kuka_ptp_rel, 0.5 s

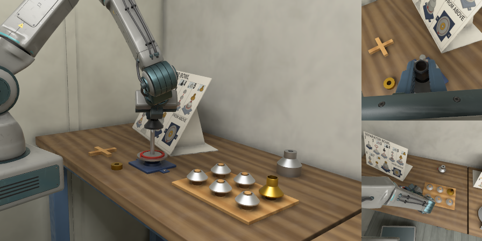R joints 10 35 -45 126 81 83 24, 457 -154 977, 56 61 -56, 74 -67 1, 19. Torso joints 524. Base. Camera -319 -883 1201, 76 61 -22, 63 -77 3

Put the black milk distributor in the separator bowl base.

PTP_REL {A1 -4.53, A2 -0.65, A3 2.52, A4 0.00, A5 4.40, A6 -3.89, A7 2.76}
GRIP(11.9)
